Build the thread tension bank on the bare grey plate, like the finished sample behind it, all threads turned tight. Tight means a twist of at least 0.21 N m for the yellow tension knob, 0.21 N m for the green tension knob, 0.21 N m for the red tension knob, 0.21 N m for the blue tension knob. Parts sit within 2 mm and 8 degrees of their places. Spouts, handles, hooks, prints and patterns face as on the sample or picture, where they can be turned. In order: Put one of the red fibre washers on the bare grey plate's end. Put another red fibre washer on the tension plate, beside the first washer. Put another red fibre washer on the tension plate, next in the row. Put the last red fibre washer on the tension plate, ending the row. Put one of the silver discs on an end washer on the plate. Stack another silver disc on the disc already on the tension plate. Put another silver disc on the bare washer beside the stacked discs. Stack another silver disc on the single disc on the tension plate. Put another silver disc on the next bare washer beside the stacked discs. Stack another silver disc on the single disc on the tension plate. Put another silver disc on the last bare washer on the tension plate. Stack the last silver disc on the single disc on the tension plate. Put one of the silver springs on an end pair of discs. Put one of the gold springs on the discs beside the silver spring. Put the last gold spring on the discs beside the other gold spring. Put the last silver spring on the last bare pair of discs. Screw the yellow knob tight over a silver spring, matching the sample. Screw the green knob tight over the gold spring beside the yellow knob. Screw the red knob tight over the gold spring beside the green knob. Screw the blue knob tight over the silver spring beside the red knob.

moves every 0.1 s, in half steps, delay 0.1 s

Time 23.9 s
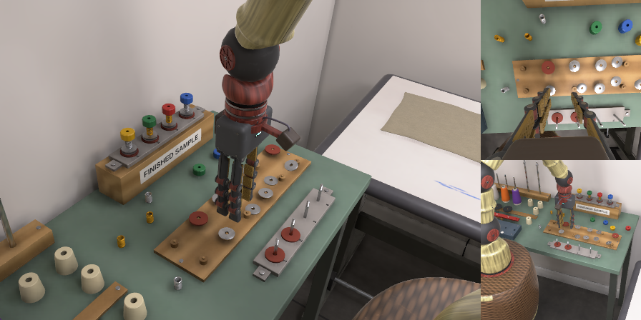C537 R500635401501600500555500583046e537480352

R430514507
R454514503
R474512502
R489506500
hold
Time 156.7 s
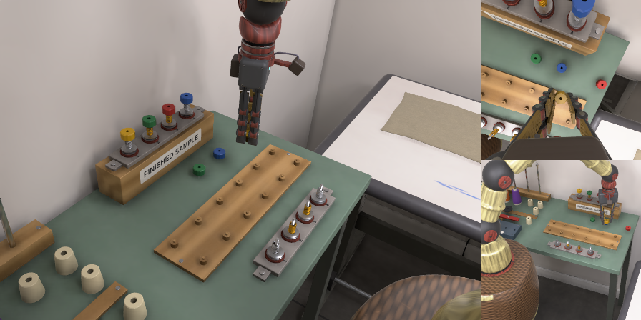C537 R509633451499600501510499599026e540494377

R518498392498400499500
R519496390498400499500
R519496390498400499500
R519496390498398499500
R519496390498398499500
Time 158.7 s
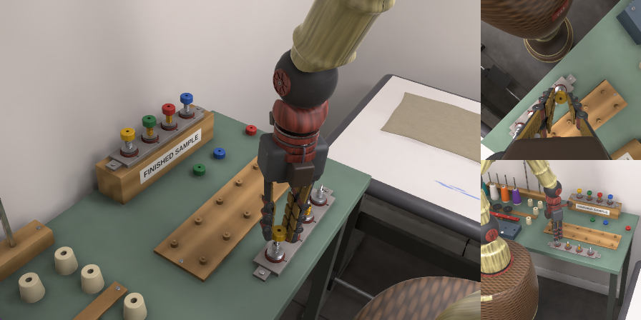C537 R520635385500600500403500475026e547475341

R501506498
R501504498
hold
hold
hold
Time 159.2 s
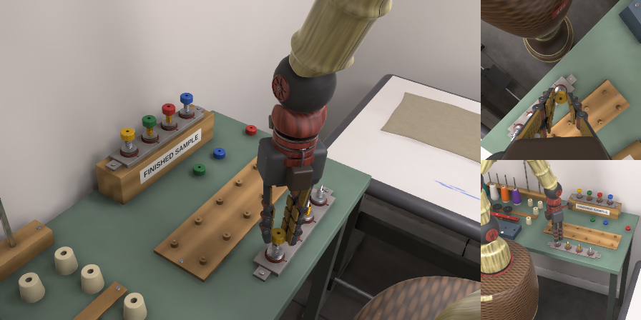C537 R520637385500600500403500475026e547476342

R501504498
R501508498500502500500
R501506498500514500500
R501502498500528500500
R501502498500550500500
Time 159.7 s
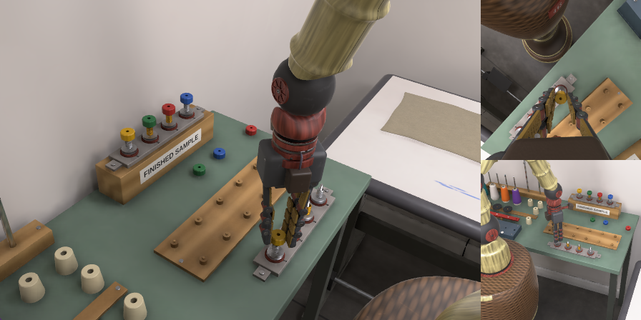C537 R520638386500600500401500485026e546477343

R501502498500572500500
R501502498500590500500
R499502497500602500500
R499502497502608501500
R499502497502610501500
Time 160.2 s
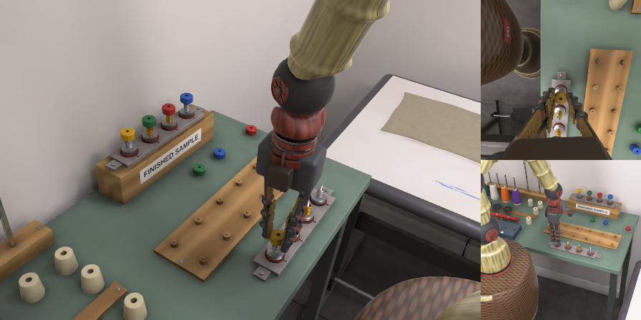C537 R520638386501600500417500556026e546477343

R501502498499610502500
R501502498499610502500
R501502498502608501500
R499502497502608501500
R500502500500610500500
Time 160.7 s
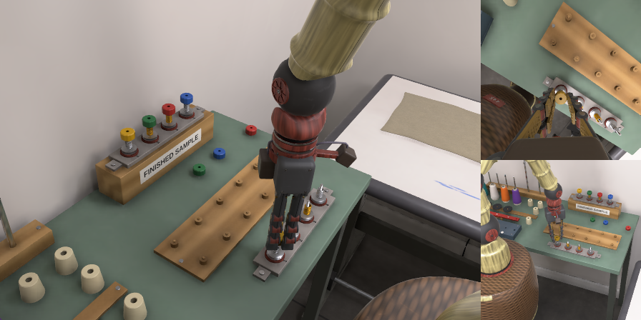C537 R520638385500600500504500600026e546477343

R500502500499610502500
R500502500501610503500
R500502500502610501500
R500502500500608500500
R500502500500608500500
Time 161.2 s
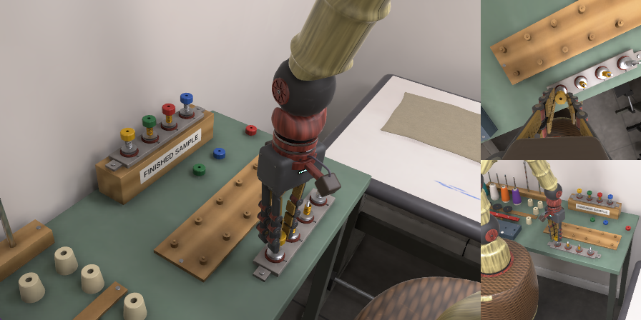C537 R520638385500600500588500548026e546477343

R501502498502610501500
R501502498502610501500
R501500498502610501500
R501500498499610502500
R501500498499608502500
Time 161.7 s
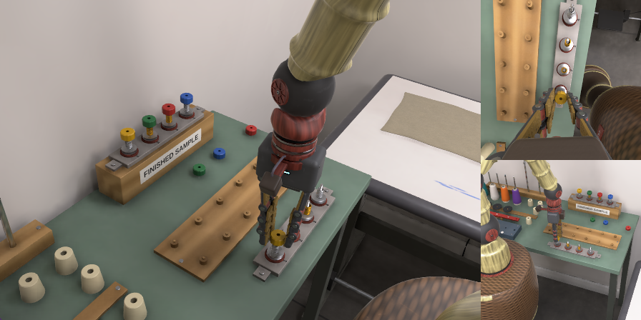C537 R520638385500600500586500450026e546477343

R501500498502608501500
R501500498502610501500
R501500498500610500500
R501500498500610500500
R501500498502610501500
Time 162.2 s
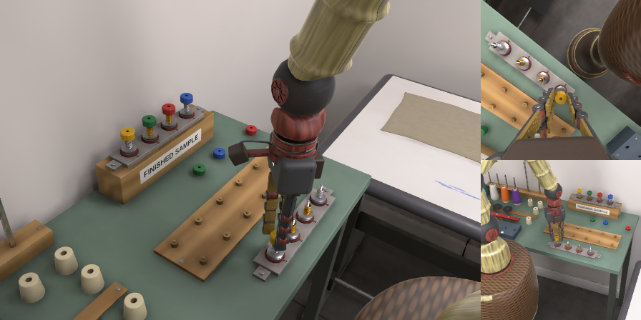C537 R520638385500600500502500400026e546477343

R501500498502610501500
R501500498500602500510
R501500498500566500509
R501500498502526501500
hold
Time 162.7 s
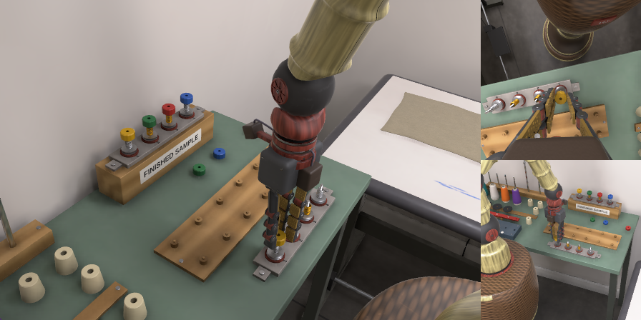C537 R520638385500600500430500429026e546477343

R501500498500502500500
hold
hold
hold
hold
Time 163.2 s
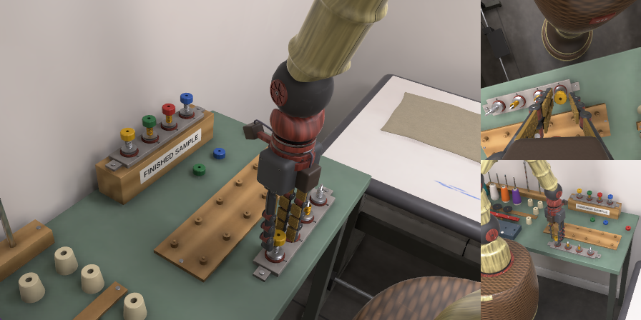C537 R520639385500600500429500430035e546477343

hold
hold
R503498499
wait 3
R503496499500454500500
R503496499500408500500
